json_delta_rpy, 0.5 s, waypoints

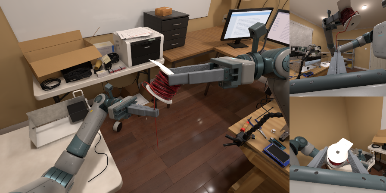R 487 40 534, -25 96 -13, 92 19 -35, 73. L 527 84 352, -26 -93 26, -92 32 21, 0. Head 14 39. Camera 139 21 747, 75 19 -63, 25 -97 0

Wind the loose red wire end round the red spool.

{"right": {"position": {"x": -16.2, "y": 17.4, "z": 17.9}, "rotation": {"roll": 2.5, "pitch": 0.4, "yaw": 0.8}, "grip": 0.50}, "left": {"position": {"x": -8.2, "y": -13.4, "z": 36.2}, "rotation": {"roll": -9.1, "pitch": 10.4, "yaw": -10.1}}}
